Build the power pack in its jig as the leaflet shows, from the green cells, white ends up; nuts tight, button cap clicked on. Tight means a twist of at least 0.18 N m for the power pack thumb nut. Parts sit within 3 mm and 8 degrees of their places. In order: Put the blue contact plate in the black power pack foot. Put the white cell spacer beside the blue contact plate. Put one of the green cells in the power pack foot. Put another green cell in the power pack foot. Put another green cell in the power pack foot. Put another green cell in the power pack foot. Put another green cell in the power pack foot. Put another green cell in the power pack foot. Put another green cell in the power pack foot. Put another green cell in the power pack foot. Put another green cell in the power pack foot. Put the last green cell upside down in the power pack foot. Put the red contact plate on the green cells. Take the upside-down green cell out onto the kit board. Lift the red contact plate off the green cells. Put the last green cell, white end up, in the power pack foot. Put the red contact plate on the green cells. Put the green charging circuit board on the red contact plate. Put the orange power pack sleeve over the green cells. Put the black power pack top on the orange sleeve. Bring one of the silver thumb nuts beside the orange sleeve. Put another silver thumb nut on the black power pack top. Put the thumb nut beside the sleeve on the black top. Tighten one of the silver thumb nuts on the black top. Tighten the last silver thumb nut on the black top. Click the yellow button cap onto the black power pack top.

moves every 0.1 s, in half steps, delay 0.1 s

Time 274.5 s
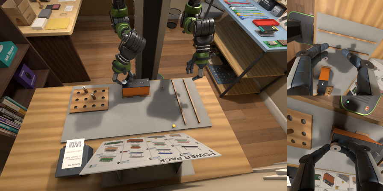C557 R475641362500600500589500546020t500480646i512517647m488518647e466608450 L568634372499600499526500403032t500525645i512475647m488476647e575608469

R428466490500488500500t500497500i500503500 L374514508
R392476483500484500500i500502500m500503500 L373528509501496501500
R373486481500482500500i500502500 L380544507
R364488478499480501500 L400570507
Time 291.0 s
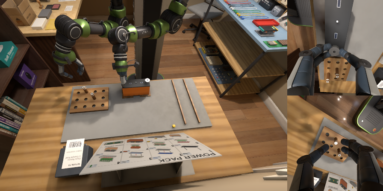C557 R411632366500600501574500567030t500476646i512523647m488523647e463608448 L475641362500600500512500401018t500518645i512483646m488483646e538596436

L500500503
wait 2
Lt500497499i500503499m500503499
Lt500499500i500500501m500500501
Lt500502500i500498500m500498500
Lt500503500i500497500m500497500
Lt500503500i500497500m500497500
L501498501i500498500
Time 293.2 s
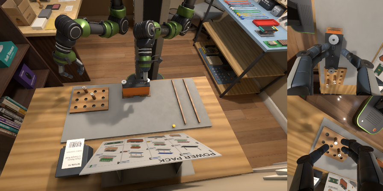C557 R411632366500600501574500567030t500476646i512523647m488523647e463608448 L505635365499600500512500401029t500524645i512478646m488477647e557605446

L636494514500500500500
L636496514
L634494515
L633494514
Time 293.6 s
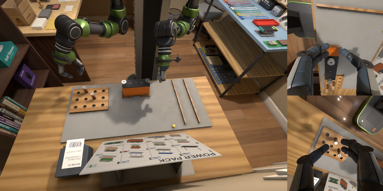C557 R411632366500600501574500567030t500476646i512523647m488523647e463608448 L527634367499600500512500401030t500524645i512478646m488477647e568608455

L633494514
L619496511
L596496511
L565496508
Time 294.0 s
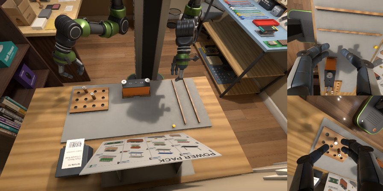C557 R411632366500600501574500567030t500476646i512523647m488523647e462608448 L549634369498600500512500401030t500524645i512478646m488477647e573608463

hold
L514498503
hold
hold
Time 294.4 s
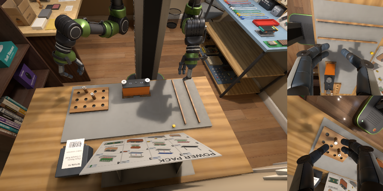C557 R411632366500600501574500567030t500476646i512523647m488523647e462608448 L557633370499600500512500401030t500524645i512478646m488477647e574608466

hold
R500490503e500494500 L501492501e500494497
R500478503e500482500 L501480501e500482497
R500462503e500464500 L501464501e500464497
R501448501e499452499 L500450503e500452497
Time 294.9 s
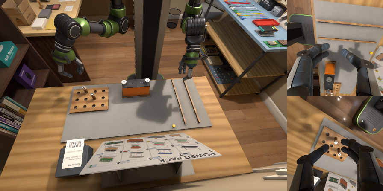C557 R411630366500600500574500567030t500476646i512523647m488523647e462608448 L557632370499600500512500401030t500524645i512478646m488477647e574608466

R501436501e499446496 L500436503e499446496
R501434501e499444496 L500434503e499446493
R501436501e499446496 L501436501e499446496
R501442501e499446499 L501442501e499446496
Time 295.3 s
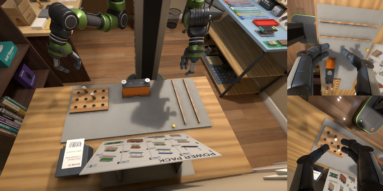C557 R411622366500600500574500567030t500476646i512523647m488523647e462599448 L557623370499600500512500401030t500524645i512478646m488477647e574600465

R500444503e500446500 L501444501e500446497
R500444503e500446500 L501446504e499446499
R501448504e501446501 L501448504e500446500
R503446503e500446500 L501448504e500446500
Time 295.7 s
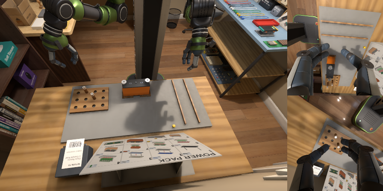C557 R411611366500600501574500567030t500476646i512523647m488523647e462591447 L557613370499600500512500401030t500524645i512478646m488477647e574591465

R503448503e501446501 L501448501e499446499
R501444501e500446500 L501446501e500446497
R500446503e500446500 L501446501e500446497
R500446503e500446500 L500446503e499446499
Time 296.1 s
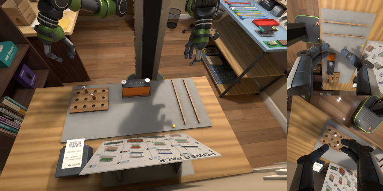C557 R411603366500600501574500567030t500476646i512523647m488523647e462582448 L557604370499600500512500401030t500524645i512478646m488477647e574582465

R500454503e501446501 L500454503e501446501
R501466501e501454504 L500466503e500454503
hold
hold
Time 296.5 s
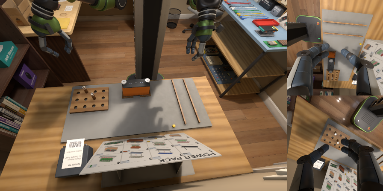C557 R411596366500600501574500567030t500476646i512523647m488523647e462573448 L557597370499600500512500401030t500524645i512478646m488477647e574573465

hold
hold
B498501500
B490505500
B476511500
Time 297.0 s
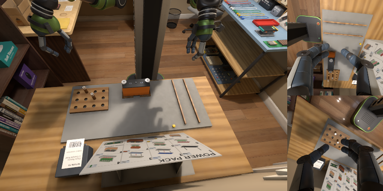C557 R411596366500600501574500567030t500476646i512523647m488523647e463572448 L557597370499600500512500401030t500524645i512478646m488477647e574572466

L504496510 B462517499
L506494517499500501500 B453521499
L506494517 B448523499
B449522499
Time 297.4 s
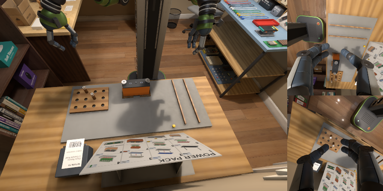C557 R415596380500600501574499567030t500476646i512523647m488523647e467572463 L561597383499600500512500401030t500524645i512478646m488477647e579572481

B456519499
B468514500
L497504486 B483508500
hold
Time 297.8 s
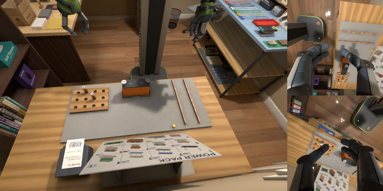C557 R421595401500600500574500567030t500476646i512523647m488523647e473572482 L567596404499600499512499401030t500524645i512477646m488477647e585572499

hold
hold
hold
hold
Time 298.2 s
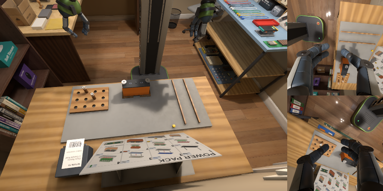C557 R421596400500600501574499567030t500476646i512523647m488523647e473572483 L567597404499600500512500401030t500524645i512477646m488477647e585572500

hold
hold
hold
hold
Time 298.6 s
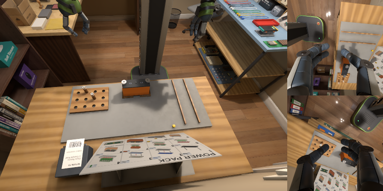C557 R422595402500600500574500567030t500476646i512523647m488523647e473572484 L567596405499600500512500401030t500524645i512477646m488477647e585572501

hold
hold
hold
R504498504
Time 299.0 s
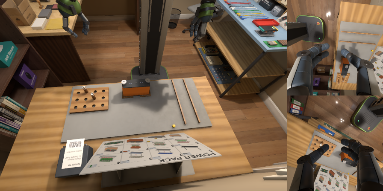C557 R421596401500600501574500567030t500476646i512523647m488523647e473572483 L567597404499600500512500401030t500524645i512477646m488477647e585572501

R518506496500494500500
R540514486500488500500
R569528473500482500500
R595538461500478500500
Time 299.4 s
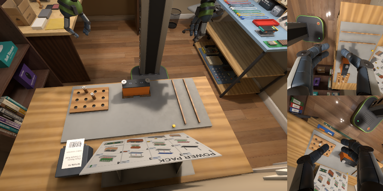C557 R424596401500600501573500569030t500476646i512523647m488523647e473572484 L567597405499600500512500401030t500524645i512477646m488477647e585572501

R612548456501476499500
R620550456501472499500
R621550454500468497500
R623550453500464497500
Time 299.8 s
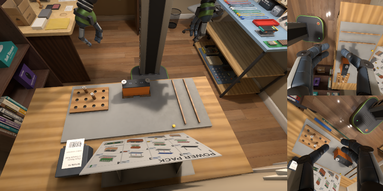C557 R438603395500600501564499576030t500476646i512523647m488523647e475572486 L567597405499600500512500401030t500524645i512477646m488477647e585572501

R621552451500462497500
R623552450499460499500
R621552451499458499500
R623552453500458497500
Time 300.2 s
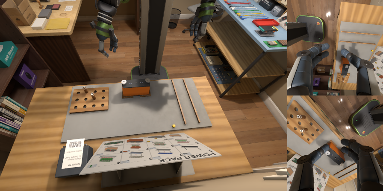C557 R460612386500600502545498589030t500476646i512523647m488523647e475572485 L567597405499600500512500401030t500524645i512477646m488477647e585572501

R623550453500458497500
R623550453500460497500
R621550451500464497500
R621550451499466499500
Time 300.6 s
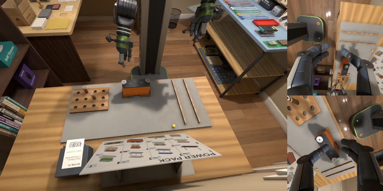C557 R478620379500600503526497597030t500476646i512523647m488523647e476571479 L567597405499600500512500401030t500524645i512477646m488477647e585572501

R621550451499472499500
R616550454499474499500
R589550464500478497500
R559548477501480499500
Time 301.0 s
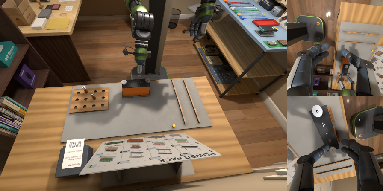C557 R500630370499600503506497600030t500476646i512523647m488523647e480570469 L567597405499600500512500401030t500524645i512477646m488477647e585572501

R530536490
hold
R501508501499498499500
hold
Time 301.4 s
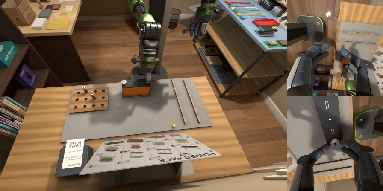C557 R508636367499600504497496600030t500476646i512523647m488523647e483568464 L567597405499600500512500401030t500524645i512477646m488477647e585572501

hold
hold
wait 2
R499498501
hold
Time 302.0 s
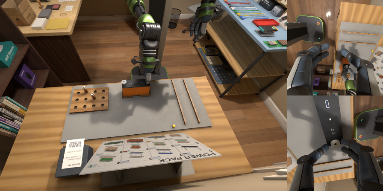C557 R508637366500600503497497600030t500476646i512523647m488523647e483569464 L567597405499600500512500401030t500524645i512477646m488477647e585572501

hold
R499508501
R499516501t500504500i500496500m500496500
R499522501t500505500i500495500m500495500
R499522501500504500500t500505500
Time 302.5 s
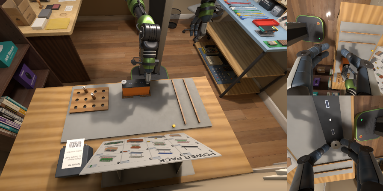C557 R507638366500600504497496600027t500477646i512521647m488521647e483568464 L567597405499600500512500401030t500524645i512477646m488477647e585572501

R500516500500524500500t500504499i500497499m500497499
R500508503500552500500t500507497i500495498m500494498
R499504504500588500500
R499502504500616500500
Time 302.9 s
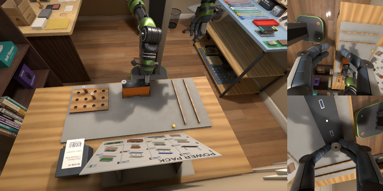C557 R507641366501600504514496599019t500481645i512517646m488519646e483568463 L567597405499600500512500401030t500524645i512477646m488477647e585572501

R497500503500638500500t500507498i500496499m500493498
R497500503499650501500t500509498i500495499m500492498
R497500503500656503500t500509497
R499500501500658503500i500494498
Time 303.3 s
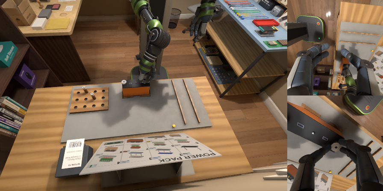C557 R507641367504600503571495571019t500482644i512517646m488518646e487566457 L567597405499600500512500401030t500524645i512477646m488477647e585572501

R500500503501660501500m500491497
R500498503501660501500t500507498
R499500504503660503500
R499498504504658501500
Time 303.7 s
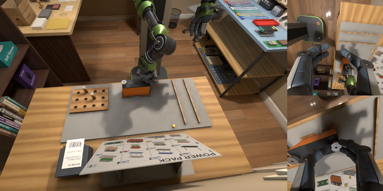C557 R507641367505600498597495478018t500482644i512517646m488518646e493559443 L567597405499600500512500401030t500524645i512477646m488477647e585572501

R497498503503658500500
R497500503503660500500
R497500503503660497500
R497500503503660497500
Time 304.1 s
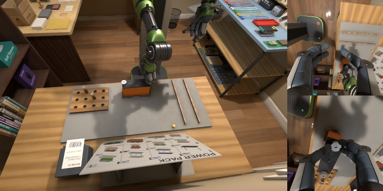C557 R508641367501600495544495410018t500482645i512517645m488518646e493551431 L568597405499600500512500401030t500524645i512477646m488477647e585572501

R497500503503660497500
R497500503503660497500
R497498500500660497500
R497500500500660497500t500509497i500496499m500494498
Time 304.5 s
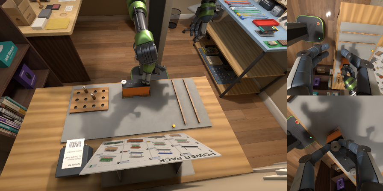C557 R508641367497600496458495410018t500481645i512516645m488517646e487552431 L568597405499600500512500401030t500524645i512477646m488477647e585572501

R497500500500660497500
R496500501499662496500
R496500501499662496500
R496500501497660497500
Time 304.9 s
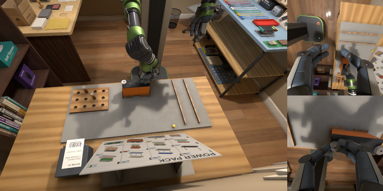C557 R508641367495600500403495477018t500481645i512515645m488516646e482560444 L567597405499600500512500401030t500524645i512477646m488477647e585572501

R496500501497656497500
R499500501497652497500
R499500501496634499500
R499498501496612499500i500498500m500495499
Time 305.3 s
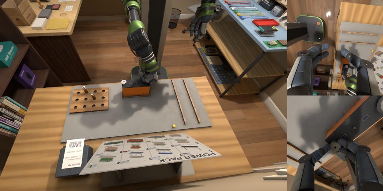C557 R508641367497600504420495560018t500480645i512515645m488516646e481567458 L567597405499600500512500401030t500524645i512477646m488477647e585572501

R499498501496562499500t500504499i500499500m500498500
R499500501497504500500t500499500i500500499m500500499
R500500503499444501500t500498500i500501499m500501499
R500500503499400501500t500497500i500502500m500502500
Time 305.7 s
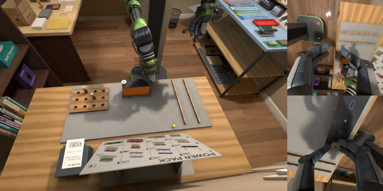C557 R508641367498600503442496581020t500479645i512516645m488517646e481568463 L567597405499600500512500401030t500524645i512477646m488477647e585572501

R500498503500372500500m500502500
R501498501500354497500
R503496503500346497500
R503496503500342497500t500502500
